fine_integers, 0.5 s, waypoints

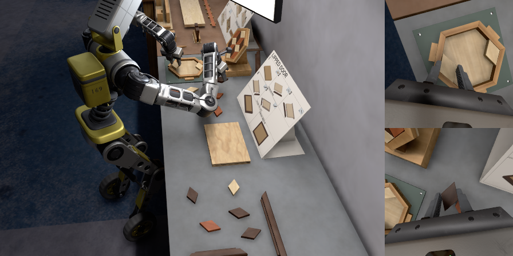R 548 -134 929, 42 5 -91, 12 -99 0, 37. L 455 157 893, 34 22 -91, 53 -85 0, 37. Base. Camera -359 -1220 1897, 41 60 -69, 83 -56 0
54806,-13367,92888,-30342,-1787,-6740,3723,45487,15690,89290,-28501,-8231,-6042,3730,0,0,0

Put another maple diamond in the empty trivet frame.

54802,-13341,92885,-30343,-1787,-6740,3139,45341,15679,88217,-28572,-8062,-6051,2730,-1,-4,2
